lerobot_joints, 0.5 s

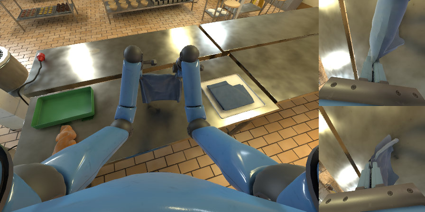R joints -11 35 98 0 -109 -84, 658 -107 316, 40 7 -91, -91 -6 -41, 7. L joints -12 35 98 -8 -110 99, 658 118 316, 41 4 -91, -91 -1 -41, 8. Torso joints 841. Base. Head 0 57. Camera 101 1 853, 54 0 -84, 0 -100 0
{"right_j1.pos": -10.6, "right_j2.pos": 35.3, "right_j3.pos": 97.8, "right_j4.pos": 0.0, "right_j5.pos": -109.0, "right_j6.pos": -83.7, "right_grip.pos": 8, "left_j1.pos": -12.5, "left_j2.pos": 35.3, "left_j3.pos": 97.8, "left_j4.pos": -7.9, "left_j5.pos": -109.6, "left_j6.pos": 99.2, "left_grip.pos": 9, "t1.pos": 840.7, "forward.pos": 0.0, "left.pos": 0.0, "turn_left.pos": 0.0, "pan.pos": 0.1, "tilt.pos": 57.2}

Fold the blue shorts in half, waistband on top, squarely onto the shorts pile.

{"right_j1.pos": -10.6, "right_j2.pos": 35.1, "right_j3.pos": 98.2, "right_j4.pos": 0.1, "right_j5.pos": -109.2, "right_j6.pos": -83.9, "right_grip.pos": 6, "left_j1.pos": -12.6, "left_j2.pos": 35.2, "left_j3.pos": 98.2, "left_j4.pos": -8.0, "left_j5.pos": -109.8, "left_j6.pos": 99.3, "left_grip.pos": 5, "t1.pos": 840.8, "forward.pos": 0.0, "left.pos": -0.1, "turn_left.pos": 0.0, "pan.pos": 0.0, "tilt.pos": 57.2}
